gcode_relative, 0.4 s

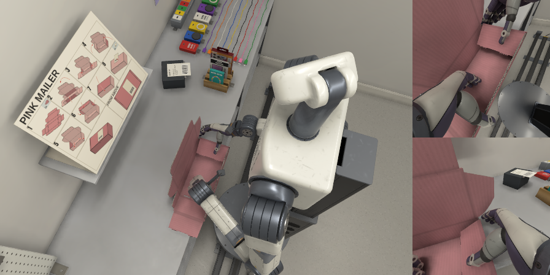R 331 -136 820, 30 58 -76, 85 -53 -7, 96, tips 16 -9 123, 22 106 124, 4 107 125, -13 107 122, -29 105 102. L 261 59 799, -41 -2 -91, -77 54 33, 92, tips 16 5 124, 21 -102 125, 4 -103 125, -13 -103 121, -27 -101 104. Base. Camera 164 411 2122, 13 -40 -91, -94 -33 1

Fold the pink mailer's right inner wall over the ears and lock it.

T1 G91 G1 X-16.0 Y5.4 Z1.5 A-15.6 B3.8 C1.8 S96.0
T1 M100 (thumb) -1.0 -0.1 0.0
T1 M100 (index) -1.0 -0.2 0.1
T2 G91 G1 X0.0 Y0.0 Z0.0 A0.0 B0.0 C0.0 S92.0
T2 M100 (ring) 0.9 -0.1 1.0
